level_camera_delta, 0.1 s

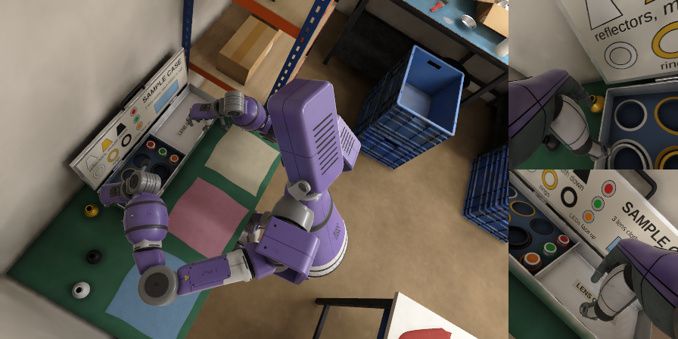R 38 1033 607, 0 100 0, -97 0 25, 22, tips 15 21 124, 15 73 125, 6 44 74, -10 40 66. L -210 1073 308, 0 100 0, 100 0 8, 43, tips 15 -7 125, 15 -86 125, 6 -43 74, -10 -40 66. Base. Camera 1175, 23 89 39, 97 -25 0

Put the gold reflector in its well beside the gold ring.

R500500500500500500501t500501500i500499500m500500500r500500500 L475500482500503500501t500500500m500500500r500500500 B500500500
